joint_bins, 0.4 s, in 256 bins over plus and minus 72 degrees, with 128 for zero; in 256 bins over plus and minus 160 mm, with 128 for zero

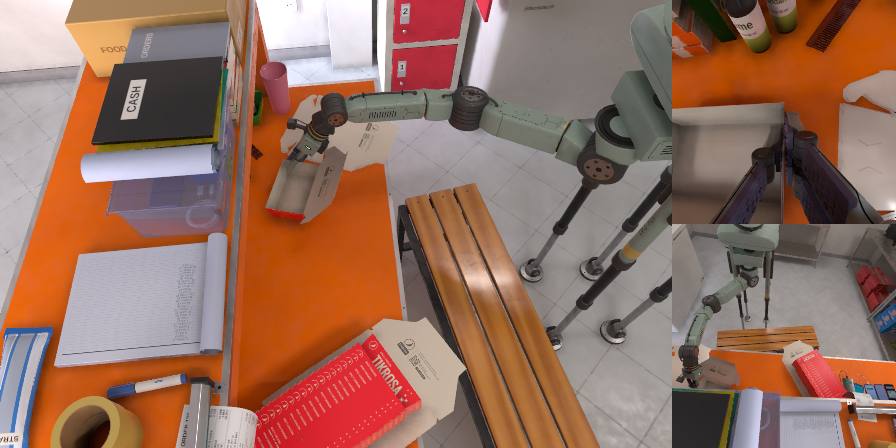R joints 39 87 -78 45 76 -63 -155, 1024 -198 50, 55 1 -83, -27 -94 -19, 1. Torso joints 575. Camera 862 752 1230, 3 -52 -85, -100 5 -6

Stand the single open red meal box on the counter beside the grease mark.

128 130 129 129 128 125 129 0 128
